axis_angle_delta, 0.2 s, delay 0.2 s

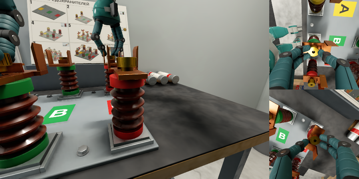R 571 -146 159, 1 -1 -100, 36 -93 1, 28, tips 0 -23 146, 12 22 147, -12 22 146. L 351 38 152, 0 0 -100, 99 -16 0, 18, tips 0 18 145, 12 -17 146, -12 -16 146. Base. Camera 180 -43 142, 85 -44 -29, -46 -89 0

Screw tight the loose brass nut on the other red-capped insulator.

right position: -0.1 -0.2 -0.2; rotation: -0.01 0.01 1.00 55.0; gripper: 2.1; thumb: 0.0 0.5 0.0; index: 0.0 -0.4 0.0; middle: 0.0 -0.4 0.0
left position: 0.0 -0.1 0.0; rotation: -0.01 0.00 -1.00 55.0; gripper: 0.3; thumb: 0.0 -0.9 -0.3; index: 0.0 0.7 -0.2; middle: 0.0 0.6 -0.2
base: 0.0 0.0 0.0
